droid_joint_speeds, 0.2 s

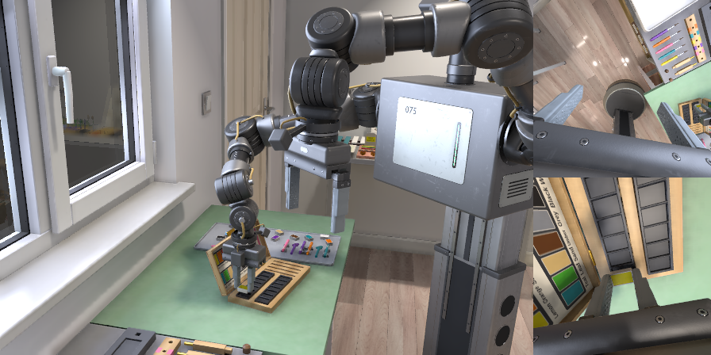R joints 67 46 -97 102 -70 -20 112, 440 -322 51, 0 0 -100, -52 86 0, 30. L joints 129 10 -128 75 -72 44 149, 598 177 457, 0 0 -100, 0 -100 0, 110. Torso joints 807. Base. Camera 1089 809 756, -51 -81 -29, -85 53 2

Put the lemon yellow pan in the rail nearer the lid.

[-0.01, 0.00, -0.01, 0.00, 0.01, -0.01, -0.05, 0.75, 0.00, 0.00, 0.00, 0.01, 0.00, 0.00, 0.01, 0.00, 0.000, 0.000, 0.000, 0.00]
